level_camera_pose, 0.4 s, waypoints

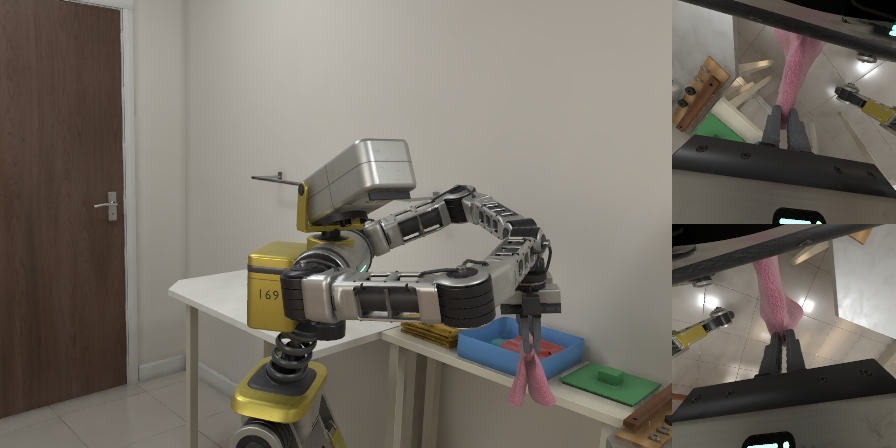R 403 411 1132, 13 99 -2, 97 -13 -22, 8. L 425 410 1231, 14 99 -3, -97 14 22, 10. Base. Camera 649, 1 16 99, 100 -4 0
R601603533513599498597487478008 L606603558514599497403514522010 B500500500

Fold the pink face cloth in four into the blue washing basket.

R601603533513599497597487478007 L606603558514599498403514522007 B575510647
